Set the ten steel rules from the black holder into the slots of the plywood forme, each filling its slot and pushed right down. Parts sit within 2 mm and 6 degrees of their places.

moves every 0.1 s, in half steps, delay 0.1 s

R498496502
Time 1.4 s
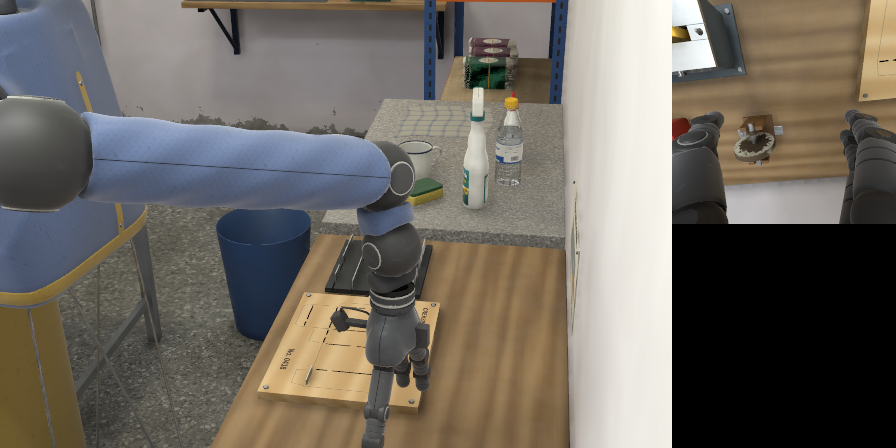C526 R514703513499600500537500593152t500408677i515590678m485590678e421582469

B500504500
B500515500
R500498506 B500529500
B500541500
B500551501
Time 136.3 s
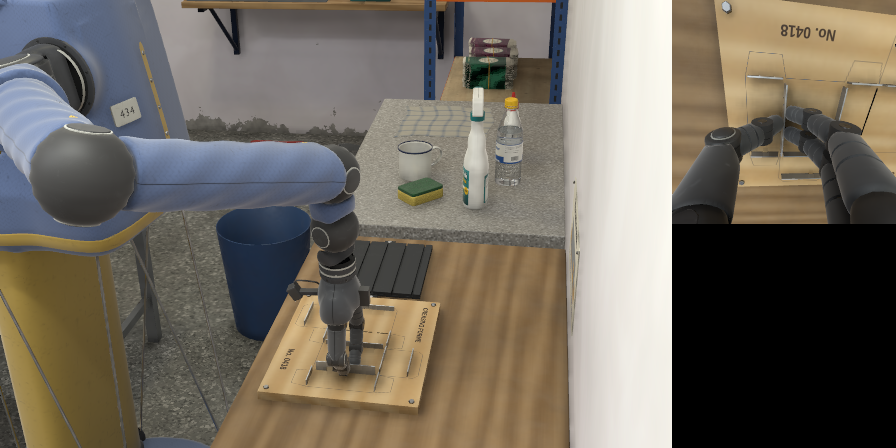C526 R496725578502600507520493598001t500488676i515511678m485511678e423601501

R500474504t500513495i500489496m500488496
R498488504t500522489i500482492m500481491
Rt500522488i500482492m500482491
R500500502m500484492
R500504502t500518490
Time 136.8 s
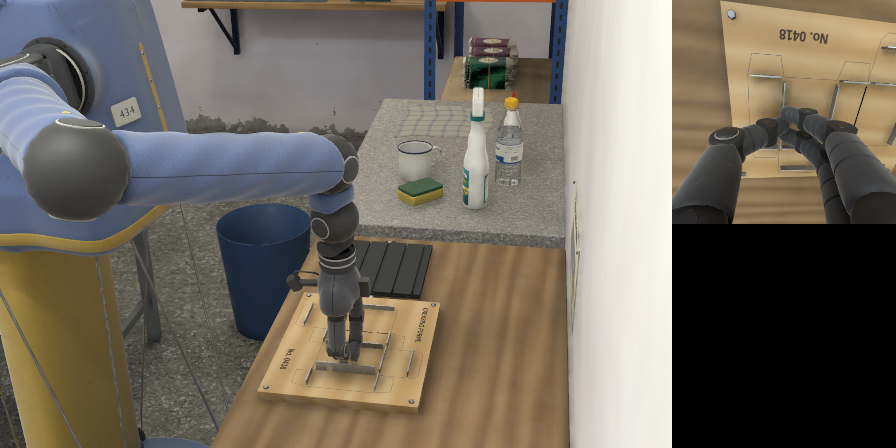C526 R497721578502600508520492598000t500496673i515504675m485504676e422599501

R498504502
R498508502t500516492i500487494m500486494e502500502
R498512502t500510495i500492497m500491496e502506500
R498516504t500504497i500496498m500495498e502512500
R498518502t500513493i500490495m500489495e502516500
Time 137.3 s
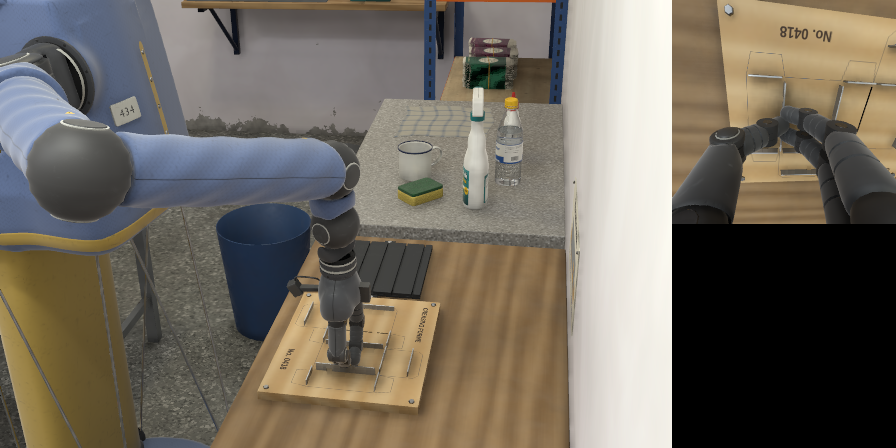C526 R496724579502600508520492598000t500495673i515505676m485504676e422600501

R500510502t500512493
Rt500509496i500493497m500492496
Rt500505499i500495499m500494498
Rt500502500i500498500m500497499
R498506500t500500501i500499500m500499500
R498494502t500497502i500502501m500502501
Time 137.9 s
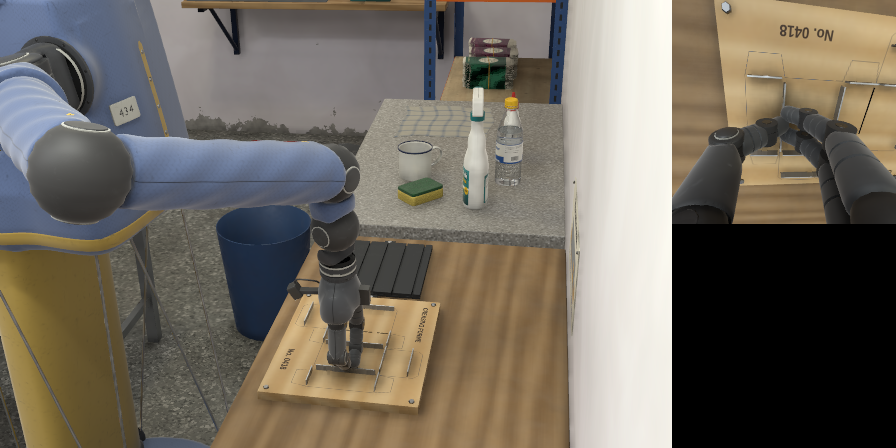C526 R496724579502600508520492598000t500495673i515505676m485505676e423601501

R498476504t500491502i500507501m500507501
R499462518500494500500t500488502i500511501m500511501
R499458540500486500500i500510501m500510501
R501472574498472500500t500494501e550480528
R504490602498460500500e577486544
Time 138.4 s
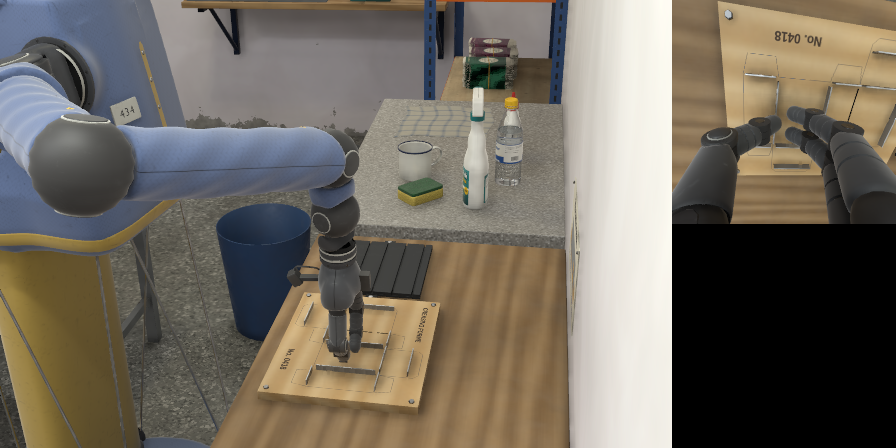C526 R497718582502600508516491598008t500484676i515514677m485514678e424598502

R505498618500454500500e588490556
R503498622500452500500
R501496620500452500500
R501496620500452500500e590496574
R501498622502454500500e586496578
